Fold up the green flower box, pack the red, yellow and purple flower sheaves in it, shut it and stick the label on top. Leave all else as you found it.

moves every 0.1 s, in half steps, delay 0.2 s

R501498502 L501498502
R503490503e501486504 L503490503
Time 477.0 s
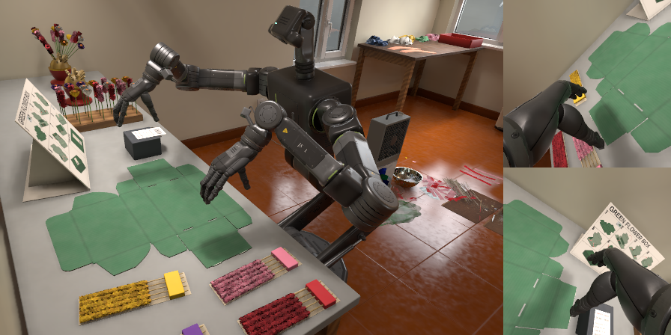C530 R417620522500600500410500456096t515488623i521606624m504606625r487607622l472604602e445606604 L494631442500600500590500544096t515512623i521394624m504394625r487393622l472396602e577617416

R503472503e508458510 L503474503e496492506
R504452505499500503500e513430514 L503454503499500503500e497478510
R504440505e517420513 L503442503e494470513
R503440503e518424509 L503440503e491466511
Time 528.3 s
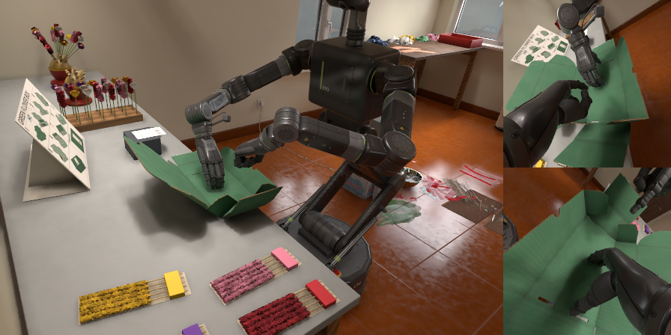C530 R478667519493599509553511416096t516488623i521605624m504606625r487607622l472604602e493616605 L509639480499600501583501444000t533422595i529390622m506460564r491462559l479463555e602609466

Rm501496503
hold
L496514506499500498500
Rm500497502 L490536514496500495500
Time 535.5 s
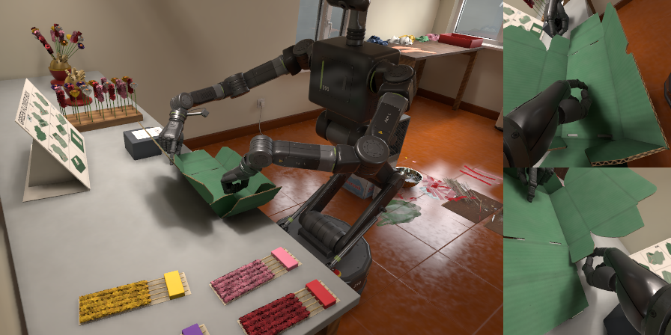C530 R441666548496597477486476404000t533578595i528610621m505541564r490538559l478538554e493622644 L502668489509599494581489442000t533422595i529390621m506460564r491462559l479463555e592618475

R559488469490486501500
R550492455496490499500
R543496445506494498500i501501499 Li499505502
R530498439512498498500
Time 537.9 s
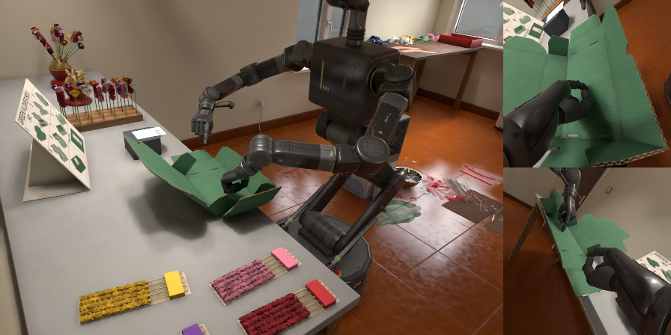C530 R467664576496586450494449414000t533578595i529610621m505541564r490538559l478538554e514621683 L502668489509599494581489442000t533422595i528390622m506460564r491462559l479463555e592618475

R574560513481500500500
R551540506487500500500
R527522504494500500500
Li500507502
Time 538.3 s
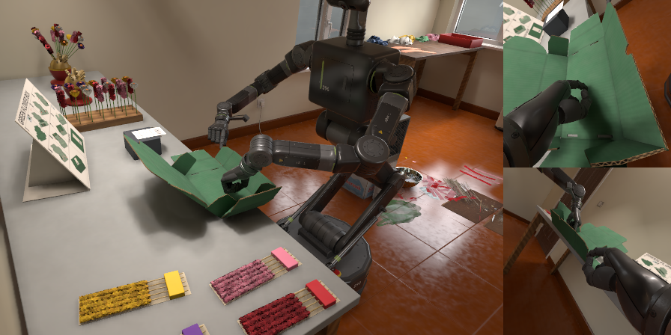C530 R482675581494577437493437423000t533578595i529610621m505541564r490538559l478538554e532633686 L502668489509599494581489442000t533422595i528390621m506460564r491462559l479463555e592618475

hold
hold
hold
hold
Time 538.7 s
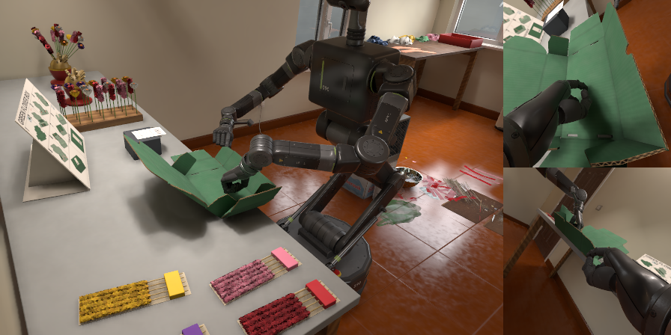C530 R484677582494576436493435424000t533578595i529610621m505541564r490538559l478538554e534634686 L502668489509599494581489442000t533422595i529390621m506460564r491462559l479463555e592618475

R501500496
R502500493
hold
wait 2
R504496486
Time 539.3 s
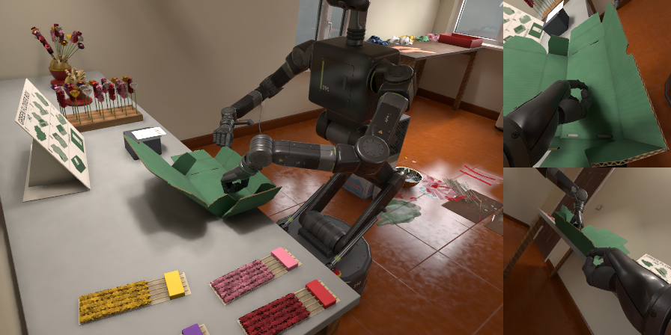C530 R484677581494576436493436424000t533578595i529610621m505541564r490538559l478538554e534635686 L502668489509599494581489443000t533422595i529390621m506460564r491462559l479463555e592618475

R509494476
R512492468 Li500507502
R509494470
R488486470502498499500
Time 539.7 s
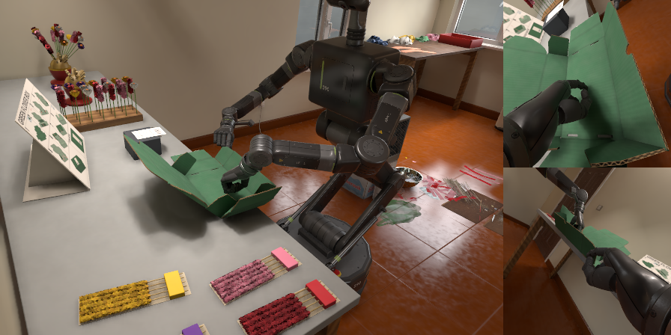C530 R486676578494576436493436424000t533578595i529610621m505541564r490538559l478538554e533635685 L502668489509599494581489443000t533422595i529390621m506460564r491462559l479463555e592618475

R466476469504494501500 Li499508503
R445468462511486501500e413468468
R438466454519478500500e395458451
R440464442523472500500
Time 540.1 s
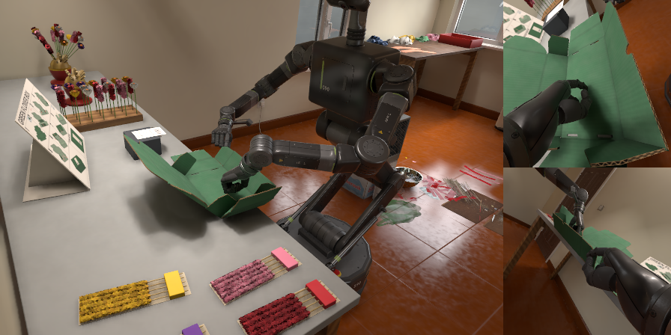C530 R481673572497578438496438422000t533578595i529610621m505541564r490538559l478538554e524633681 L502668489509599494581489443000t533422595i529390621m506460564r491462559l479463555e592618475

R454466433526472502500i499500500 Li500508503
R472470425527472504500
R489472424527472504500
R508478425527472506500i500502499
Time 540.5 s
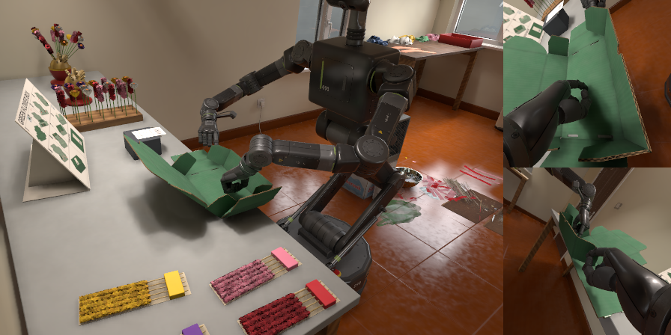C530 R472667560507587452513452413000t533578595i529608622m505541564r490538559l478538554e505627666 L502668489509599494581489443000t533422595i529390621m506460564r491462559l479463555e592618475

R522484433528472507500
R533494447527474510500i500503499
R536500456525476511500
R538506470522478509500
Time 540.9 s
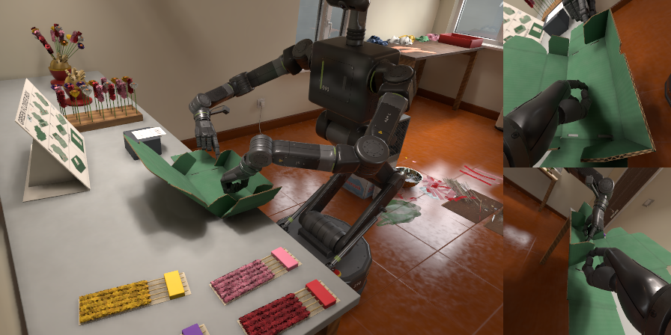C530 R475664548510595471532469410000t533578595i528609621m505541564r490538559l478538554e496624650 L502668489509599494581489442000t533422595i529390621m506460564r491462559l479463555e592618475

R535506480520480508500 Li498508502
R528506490515484506500i501501500
R516504497508490504500
R499498503498502501500i501500500
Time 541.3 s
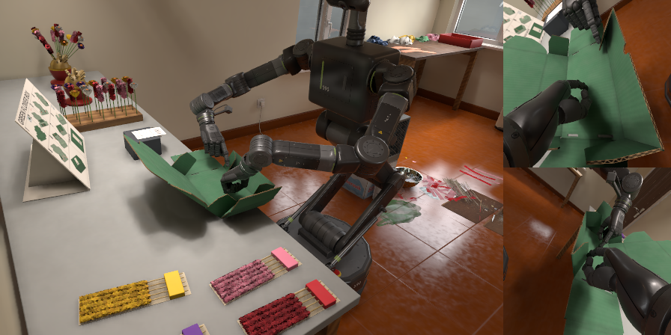C530 R481666544508599485545483412000t533578595i528611621m505541564r490538559l478538554e493622642 L502668489509599494581489442000t533422595i529390621m506460564r491462559l479463555e592618475

R482492508490512495500i501500500
R472488512485516493500e506500530 Li498509503
R468486513482518491500
R470488519483518493500
